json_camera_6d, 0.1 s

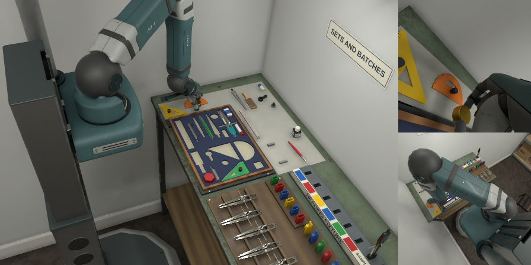R 1 -110 1589, 37 68 63, 9 -70 70, 12, tips 18 27 107, 18 65 108, 6 44 64. Base. Camera 1893, 3 -72 -70
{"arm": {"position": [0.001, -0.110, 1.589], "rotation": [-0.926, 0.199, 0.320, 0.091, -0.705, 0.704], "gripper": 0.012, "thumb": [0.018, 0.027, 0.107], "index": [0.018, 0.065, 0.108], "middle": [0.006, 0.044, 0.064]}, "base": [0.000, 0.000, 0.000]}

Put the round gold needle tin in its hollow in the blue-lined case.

{"arm": {"position": [0.039, -0.094, 1.574], "rotation": [-0.893, 0.255, 0.370, 0.096, -0.697, 0.711], "gripper": 0.000, "thumb": [0.018, 0.031, 0.105], "index": [0.018, 0.060, 0.107], "middle": [0.006, 0.044, 0.063]}, "base": [0.000, 0.000, -0.001]}
